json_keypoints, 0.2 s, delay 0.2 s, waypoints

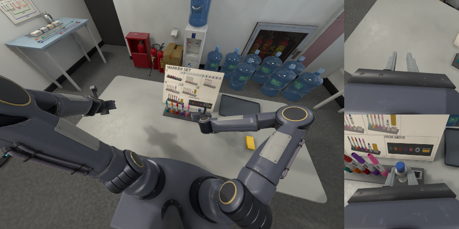R 531 -50 106, 78 15 -61, 19 -98 0, 25. L 371 487 205, 55 27 -79, 44 -90 0, 25. Base. Head 14 56. Camera 41 18 761, 54 14 -83, 24 -97 0
{"right": {"points": [437.1, -67.3, 179.7, 526.3, -27.2, 106.5, 534.8, -71.8, 106.5]}, "left": {"points": [304.6, 455.0, 300.0, 380.8, 466.9, 205.2, 361.0, 507.8, 205.3]}, "base": [0.0, 0.0, 0.000], "head": [0.245, 0.977]}

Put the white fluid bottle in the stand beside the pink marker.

{"right": {"points": [429.3, -48.1, 175.7, 520.0, -18.0, 102.4, 524.3, -37.6, 102.4]}, "left": {"points": [304.7, 454.9, 300.0, 380.9, 466.9, 205.3, 361.1, 507.7, 205.4]}, "base": [-0.1, -0.2, 0.001], "head": [0.243, 0.977]}
